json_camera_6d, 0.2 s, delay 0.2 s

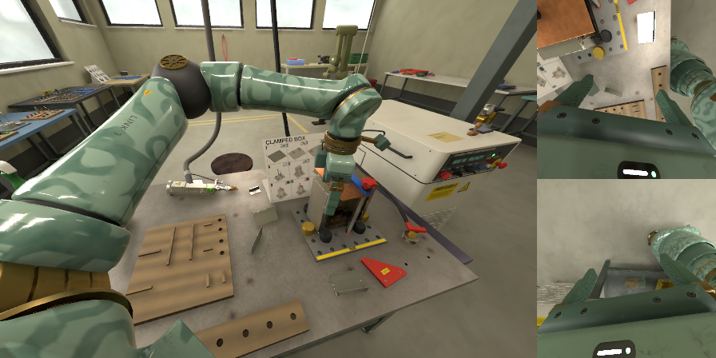R 506 402 64, -1 80 60, -85 31 -43, 110. L 147 33 443, 0 80 60, -20 59 -79, 110. Base. Head 33 37. Camera 612, 0 -80 -60
{"right": {"position": [0.506, 0.402, 0.064], "rotation": [0.529, 0.509, -0.680, -0.849, 0.309, -0.429], "gripper": 0.110}, "left": {"position": [0.147, 0.033, 0.443], "rotation": [0.981, 0.117, -0.157, -0.195, 0.588, -0.785], "gripper": 0.110}, "base": [0.000, 0.000, 0.000], "head": [0.580, 0.646]}

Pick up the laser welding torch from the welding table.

{"right": {"position": [0.507, 0.406, 0.068], "rotation": [0.528, 0.508, -0.680, -0.849, 0.309, -0.429], "gripper": 0.110}, "left": {"position": [0.148, 0.037, 0.446], "rotation": [0.981, 0.117, -0.156, -0.195, 0.588, -0.785], "gripper": 0.110}, "base": [0.000, 0.000, 0.000], "head": [0.580, 0.646]}
